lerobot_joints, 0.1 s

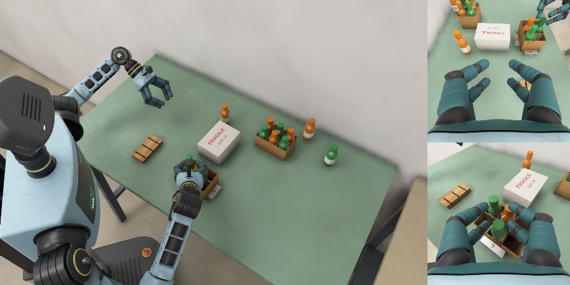R joints 20 19 -41 116 -125 61 -115, 417 92 128, 21 84 -50, 97 -25 0, 31, tips 19 -24 131, 19 23 131, -19 24 131, -19 -23 131. L joints -24 38 48 114 -82 88 -147, 384 392 166, 52 -63 -57, -77 -64 0, 31, tips 19 24 131, 19 -23 131, -19 -24 131, -19 24 131. Torso joints 743. Base. Camera 342 -533 1141, 14 57 -81, 96 -27 -2
{"right_j1.pos": 19.5, "right_j2.pos": 18.8, "right_j3.pos": -41.0, "right_j4.pos": 115.8, "right_j5.pos": -125.5, "right_j6.pos": 60.6, "right_j7.pos": -115.4, "right_grip.pos": 28, "right_thumb_x.pos": 18.6, "right_thumb_y.pos": -23.7, "right_thumb_z.pos": 131.5, "right_index_x.pos": 18.6, "right_index_y.pos": 23.4, "right_index_z.pos": 131.3, "right_middle_x.pos": -18.6, "right_middle_y.pos": 23.6, "right_middle_z.pos": 131.3, "right_ring_x.pos": -18.6, "right_ring_y.pos": -23.3, "right_ring_z.pos": 131.2, "left_j1.pos": -24.1, "left_j2.pos": 38.4, "left_j3.pos": 48.1, "left_j4.pos": 114.4, "left_j5.pos": -81.5, "left_j6.pos": 88.2, "left_j7.pos": -146.9, "left_grip.pos": 28, "left_thumb_x.pos": 18.6, "left_thumb_y.pos": 24.0, "left_thumb_z.pos": 131.3, "left_index_x.pos": 18.6, "left_index_y.pos": -23.2, "left_index_z.pos": 131.3, "left_middle_x.pos": -18.6, "left_middle_y.pos": -23.6, "left_middle_z.pos": 131.2, "left_ring_x.pos": -18.6, "left_ring_y.pos": 23.7, "left_ring_z.pos": 131.3, "t1.pos": 743.1, "forward.pos": 0.0, "left.pos": 0.0, "turn_left.pos": 0.0}

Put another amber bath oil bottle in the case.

{"right_j1.pos": 21.2, "right_j2.pos": 17.6, "right_j3.pos": -39.5, "right_j4.pos": 118.0, "right_j5.pos": -125.7, "right_j6.pos": 64.5, "right_j7.pos": -112.7, "right_grip.pos": 28, "right_thumb_x.pos": 18.6, "right_thumb_y.pos": -23.8, "right_thumb_z.pos": 131.4, "right_index_x.pos": 18.6, "right_index_y.pos": 23.6, "right_index_z.pos": 131.3, "right_middle_x.pos": -18.6, "right_middle_y.pos": 24.0, "right_middle_z.pos": 131.2, "right_ring_x.pos": -18.6, "right_ring_y.pos": -23.3, "right_ring_z.pos": 131.2, "left_j1.pos": -24.1, "left_j2.pos": 38.4, "left_j3.pos": 48.2, "left_j4.pos": 114.4, "left_j5.pos": -81.5, "left_j6.pos": 88.3, "left_j7.pos": -146.8, "left_grip.pos": 28, "left_thumb_x.pos": 18.6, "left_thumb_y.pos": 24.2, "left_thumb_z.pos": 131.5, "left_index_x.pos": 18.6, "left_index_y.pos": -23.6, "left_index_z.pos": 131.3, "left_middle_x.pos": -18.6, "left_middle_y.pos": -23.7, "left_middle_z.pos": 131.2, "left_ring_x.pos": -18.6, "left_ring_y.pos": 23.7, "left_ring_z.pos": 131.2, "t1.pos": 742.6, "forward.pos": -0.2, "left.pos": 0.1, "turn_left.pos": 0.0}
